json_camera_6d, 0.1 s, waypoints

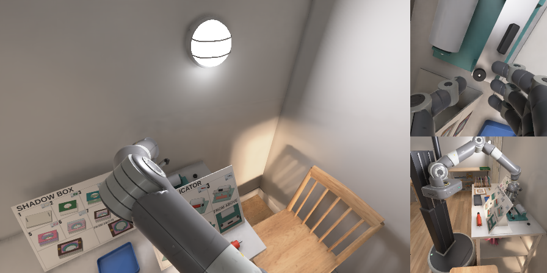R -228 265 946, 0 76 65, 77 41 -49, 36, tips 0 -31 176, 30 28 178, 0 29 178, -30 28 178. Base. Camera 938, 0 -77 -64
{"arm": {"position": [-0.228, 0.265, 0.946], "rotation": [0.636, -0.498, 0.590, 0.772, 0.411, -0.485], "gripper": 0.036, "thumb": [0.000, -0.031, 0.176], "index": [0.030, 0.028, 0.178], "middle": [0.000, 0.029, 0.178], "ring": [-0.030, 0.028, 0.178]}, "base": [0.000, 0.000, 0.000]}

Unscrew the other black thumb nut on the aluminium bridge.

{"arm": {"position": [-0.229, 0.265, 0.945], "rotation": [0.636, -0.498, 0.589, 0.772, 0.410, -0.486], "gripper": 0.036, "thumb": [0.000, -0.030, 0.176], "index": [0.030, 0.027, 0.177], "middle": [0.000, 0.030, 0.178], "ring": [-0.030, 0.027, 0.177]}, "base": [0.000, 0.000, 0.000]}
